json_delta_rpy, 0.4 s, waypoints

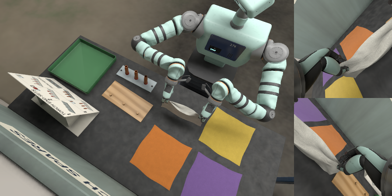R 464 -157 162, 0 0 -100, 100 0 0, 0, tips 14 34 103, 20 47 104, 4 46 104. L 466 50 162, 0 0 -100, -100 -1 0, 0, tips 13 -35 104, 19 -45 105, 3 -45 104. Base. Camera 874 -79 1028, -38 -19 -91, -47 88 2

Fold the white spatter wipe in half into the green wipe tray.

{"right": {"position": {"x": 48.8, "y": 14.8, "z": 20.0}, "rotation": {"roll": -0.2, "pitch": -1.0, "yaw": -1.6}, "thumb": {"thumb_x": 1.8, "thumb_y": 21.3, "thumb_z": -10.3}, "index": {"index_x": -3.0, "index_y": -13.9, "index_z": -6.4}, "middle": {"middle_x": 0.3, "middle_y": -8.0, "middle_z": -4.1}}, "left": {"position": {"x": 48.8, "y": 14.8, "z": 20.0}, "rotation": {"roll": -0.1, "pitch": -0.9, "yaw": -1.4}, "grip": 0.01, "thumb": {"thumb_x": 2.7, "thumb_y": -24.1, "thumb_z": -12.1}, "index": {"index_x": -2.6, "index_y": 16.4, "index_z": -8.4}, "middle": {"middle_x": 0.9, "middle_y": 6.4, "middle_z": -3.2}}}
